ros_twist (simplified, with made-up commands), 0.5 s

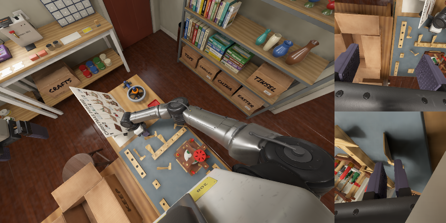R 414 -1 63, -53 -25 -81, 84 -18 -51, 16. L 475 287 502, 0 0 -100, 0 -100 0, 94. Base. Head -35 68. Camera 207 -33 834, 31 -22 -93, -57 -82 0

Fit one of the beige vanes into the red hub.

right_twist: {linear: {x: -0.037, y: -0.016, z: -0.049}, angular: {x: 0.01, y: -0.05, z: -0.03}}
right_gripper: {position: 0.016}
left_twist: {linear: {x: 0.000, y: 0.000, z: 0.000}, angular: {x: 0.00, y: 0.00, z: 0.00}}
left_gripper: {position: 0.094}
cmd_vel: {linear: {x: 0.000, y: 0.000}, angular: {z: 0.000}}
head: {pan: 0.00, tilt: 0.00}
